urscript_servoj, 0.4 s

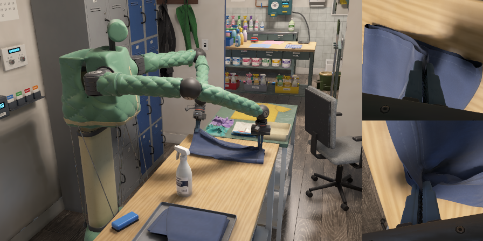R joints 92 0 -124 54 -66 64 131, 957 104 914, 0 0 -100, -99 -12 0, 3. L joints 93 58 -120 131 81 -44 70, 542 164 940, -1 -43 -90, 1 90 -43, 4. Torso joints 781. Base. Camera 1238 -2026 1861, -32 88 -35, 94 33 -3
servoj([1.6134, 0.0042, -2.1676, 0.9409, -1.1606, 1.1196, 2.2850]) # right
rq_move(248) # right
servoj([1.6248, 1.0181, -2.0967, 2.2839, 1.4152, -0.7686, 1.2197]) # left
rq_move(246) # left
set_torso([0.781])
set_base([0.000, 0.000, 0.0000])

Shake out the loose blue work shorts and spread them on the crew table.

servoj([1.5851, -0.0379, -2.1674, 0.8827, -1.1583, 1.1227, 2.3021]) # right
rq_move(255) # right
servoj([1.5826, 1.0849, -2.1253, 2.2431, 1.4598, -0.6940, 1.0692]) # left
rq_move(255) # left
set_torso([0.782])
set_base([0.000, 0.000, 0.0002])
